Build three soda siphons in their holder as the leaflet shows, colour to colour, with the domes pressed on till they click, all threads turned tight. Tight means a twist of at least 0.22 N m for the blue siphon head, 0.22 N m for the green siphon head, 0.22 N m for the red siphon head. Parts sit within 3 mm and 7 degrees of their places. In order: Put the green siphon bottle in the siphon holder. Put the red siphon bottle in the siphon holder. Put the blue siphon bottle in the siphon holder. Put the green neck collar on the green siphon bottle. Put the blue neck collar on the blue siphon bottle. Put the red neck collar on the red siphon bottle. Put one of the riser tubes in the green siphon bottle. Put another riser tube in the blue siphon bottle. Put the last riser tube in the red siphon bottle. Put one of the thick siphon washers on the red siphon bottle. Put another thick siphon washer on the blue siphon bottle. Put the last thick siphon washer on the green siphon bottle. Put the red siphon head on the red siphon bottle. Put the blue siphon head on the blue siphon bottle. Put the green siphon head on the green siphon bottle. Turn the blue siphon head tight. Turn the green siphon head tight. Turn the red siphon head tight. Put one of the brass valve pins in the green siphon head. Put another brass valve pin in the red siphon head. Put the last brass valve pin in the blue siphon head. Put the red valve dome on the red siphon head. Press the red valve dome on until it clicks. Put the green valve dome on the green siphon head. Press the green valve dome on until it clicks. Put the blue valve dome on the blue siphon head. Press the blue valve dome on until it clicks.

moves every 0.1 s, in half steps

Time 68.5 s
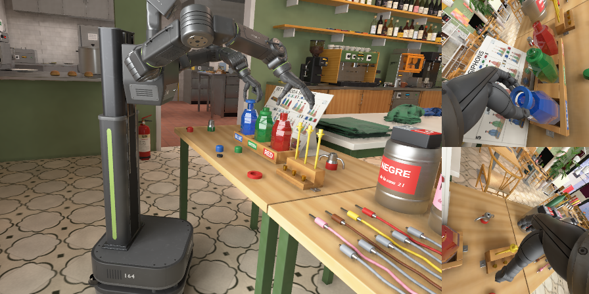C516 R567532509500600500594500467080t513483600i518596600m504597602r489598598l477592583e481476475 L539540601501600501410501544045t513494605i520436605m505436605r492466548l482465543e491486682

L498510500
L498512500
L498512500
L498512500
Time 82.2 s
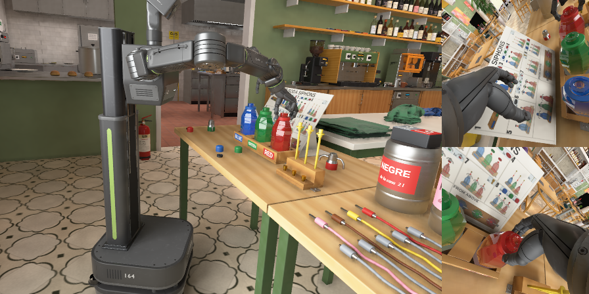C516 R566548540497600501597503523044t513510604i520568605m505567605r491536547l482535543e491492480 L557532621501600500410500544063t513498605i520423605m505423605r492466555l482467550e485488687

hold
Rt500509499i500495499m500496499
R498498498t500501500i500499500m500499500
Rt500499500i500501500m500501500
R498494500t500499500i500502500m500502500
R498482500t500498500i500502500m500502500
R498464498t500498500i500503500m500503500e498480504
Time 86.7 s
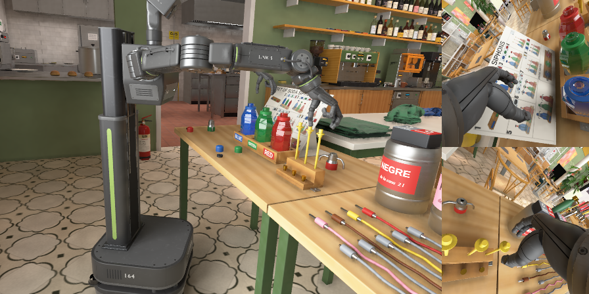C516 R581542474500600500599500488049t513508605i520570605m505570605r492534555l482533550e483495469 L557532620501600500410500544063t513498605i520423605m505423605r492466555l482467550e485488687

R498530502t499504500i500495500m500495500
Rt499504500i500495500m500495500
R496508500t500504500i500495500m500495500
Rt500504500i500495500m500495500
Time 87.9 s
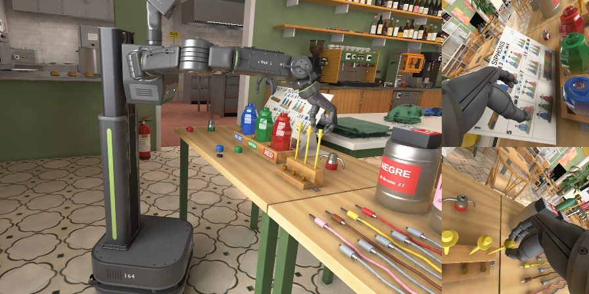C516 R581545474500600500599500488016t513523605i520551605m505551605r492534555l482533550e483497469 L557532620501600500410500544063t513498605i520423605m505423605r492466555l482467550e485488687

Rt500505500i500494500m500495500
Rt500505500i500494500m500495500
Rt500505500i500494500m500494500
Rt500506500i499494500m500494500
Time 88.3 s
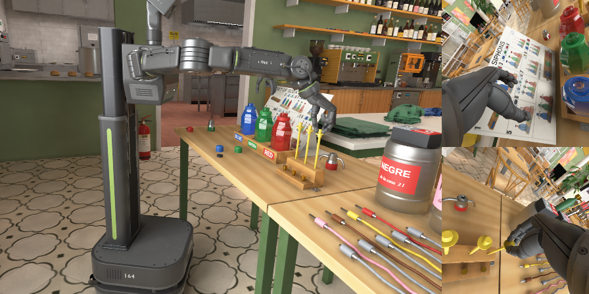C516 R581545474500600500599500488006t513527605i521546606m505546606r492534555l482533550e483497469 L557532620501600500410500544063t513498605i520423605m505423605r492466555l482467550e485488687

Rt500505499i499497499m500499499
Rt501509497i498496498m499498498r500500499l500500499
Rt502514494i498495497m499496496r500500497l501500498
Rt502512496i499498498
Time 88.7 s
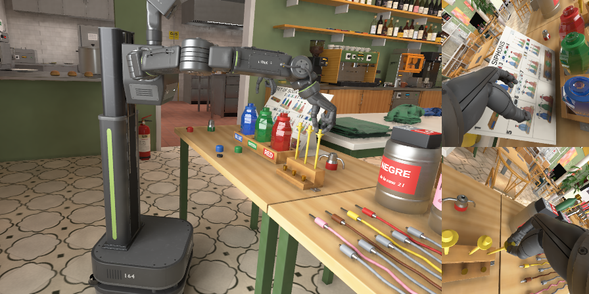C516 R581545474500600500599500488004t512528605i519543606m505545605r492534553l482533548e483497469 L557532620501600500410500544063t513498605i520423605m505423605r492466555l482467550e485488687

Rt502510497i500499498m500497498l501500498
Rr500500498l501500498
Rt501504500i499501500m499498499r500500498
Ri499501501m499496498
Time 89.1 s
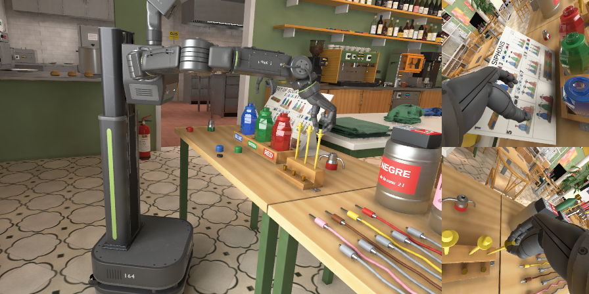C516 R581545474500600500599500488005t512528605i520547606m504546605r492534551l483533546e483497469 L557532620501600500410500544063t513498605i520423605m505423605r492466555l482467550e485488687

Ri499501501m499495497
Rt501505500
Rt501506499i500501500m500495497
Rt500508498
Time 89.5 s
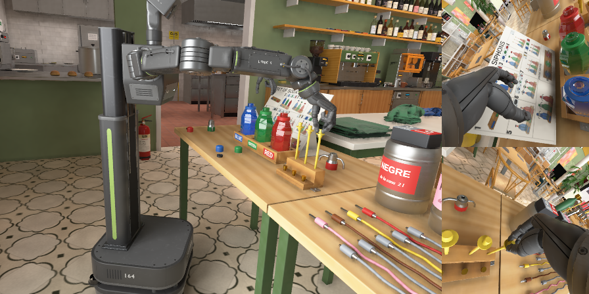C516 R581545474500600500599500488004t514529606i520549607m503544604r492534551l483533546e483497469 L557532620501600500410500544063t513498605i520423605m505423605r492466555l482467550e485488687

hold
hold
hold
hold
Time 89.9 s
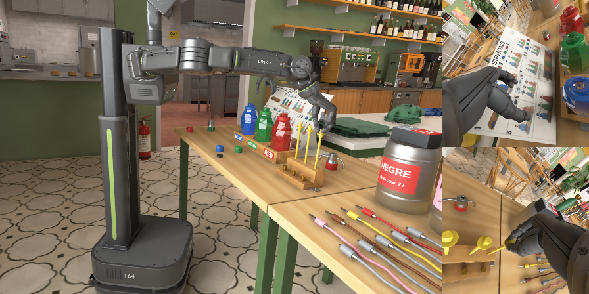C516 R581545474500600500599500488003t514531605i520550607m503543603r492534551l483533546e483497469 L557532620501600500410500544063t513498605i520423605m505423605r492466555l482467550e485488687

R498480500t498499499i500499500m500502501
R498460500t497499499i499500500
R498428502t497499499i499500500m501502502
R498406506i499501500e508458516
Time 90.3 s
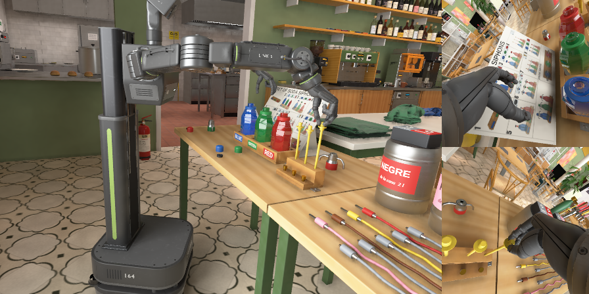C516 R581537474500600500599500488005t511530604i519551608m504545604r492534551l483533546e482495469 L557532620501600500410500544063t513498605i520423605m505423605r492466555l482467550e485488687

R503394522500498500500t500501500m501500501
R509398542i500501500m500499499
R507430538500498500500i500501500
R503466524
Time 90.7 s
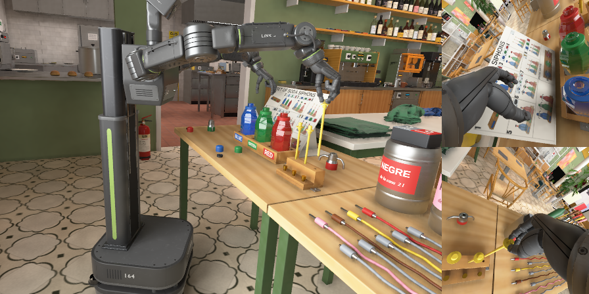C516 R582522480500600500599500489005t511531604i519553608m504544604r492534551l483533546e484487473 L557532621501600500410501544063t513498605i520423605m505423605r492466555l482467550e485488687

Rt501500500m499500500
hold
hold
hold
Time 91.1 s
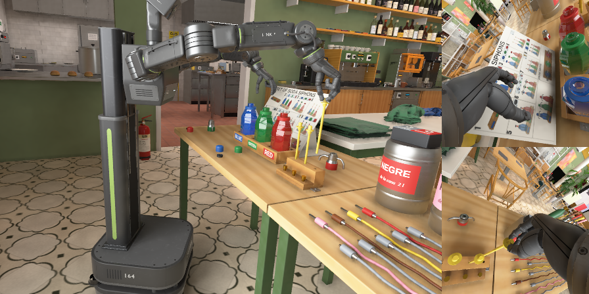C516 R583521480500600500599500490005t512530604i519553608m503544604r492534551l483533546e485487474 L557532620501600500410500544063t513498605i520423605m505423605r492466555l482467550e485488687

hold
hold
hold
hold
